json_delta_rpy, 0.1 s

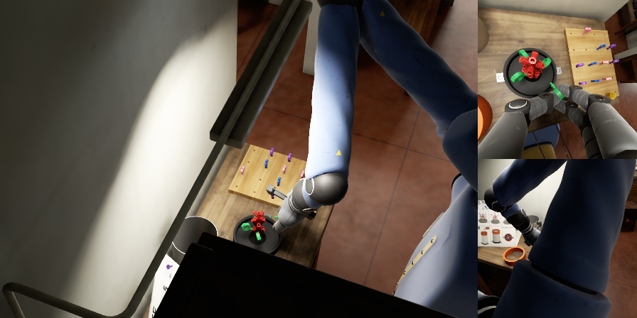R 509 -4 88, 30 -29 -91, -9 -96 28, 0, tips 0 -4 175, 15 7 177, -15 3 177. Camera 110 1013 1655, 30 -56 -78, -87 -49 2

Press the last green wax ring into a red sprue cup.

{"arm": {"position": {"x": 2.5, "y": 4.2, "z": -5.6}, "rotation": {"roll": -0.3, "pitch": -0.2, "yaw": 0.0}}}
